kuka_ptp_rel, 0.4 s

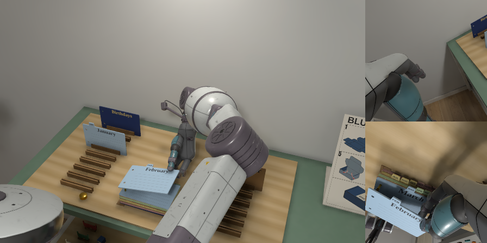R joints 150 25 -136 69 149 -115 43, 683 -193 111, -99 14 -3, 0 -21 -98, 0, tips 21 48 153, 34 66 154, 8 67 153. L joints 87 73 -9 113 77 -101 25, 631 493 243, 0 0 -100, -100 0 0, 119, tips 21 13 152, 30 -130 154, 6 -130 154. Torso joints 277. Base. Camera -190 -407 985, 78 16 -61, 21 -98 1

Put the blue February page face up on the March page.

R: PTP_REL {A1 -1.63, A2 0.84, A3 2.10, A4 0.15, A5 -1.59, A6 0.14, A7 1.02}
